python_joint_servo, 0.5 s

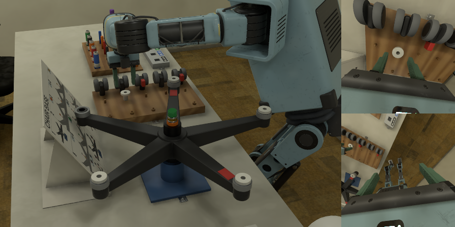R joints 140 35 -73 101 -60 115 -104, 402 -159 455, 0 0 -100, 0 -100 0, 110. L joints 111 43 -104 94 87 -75 10, 525 243 76, -1 1 -100, -67 -75 0, 53. Torso joints 432. Base. Camera -366 1385 803, 44 -73 -52, -86 -52 0
right.servo_j([2.440, 0.607, -1.280, 1.770, -1.052, 2.000, -1.807])
right.gripper.move(0.110)
left.servo_j([1.942, 0.743, -1.814, 1.635, 1.525, -1.312, 0.172])
left.gripper.move(0.053)
torso.move(0.432)
base.move(0.000, 0.000, 0.000)

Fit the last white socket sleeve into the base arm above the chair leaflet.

left.servo_j([1.888, 0.732, -1.820, 1.606, 1.488, -1.264, 0.166])
